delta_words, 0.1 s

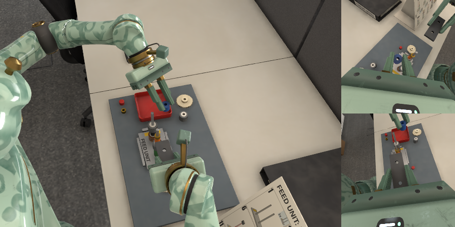R 14 669 344, -19 71 68, 96 0 27, 35. L 7 675 516, 47 70 -54, -75 0 -66, 22. Camera 866, 3 81 58, 100 -3 0

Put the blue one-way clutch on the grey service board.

R right 0 tipaway 0 close 35 L right 42 down 29 away 16 ccw 1 close 22
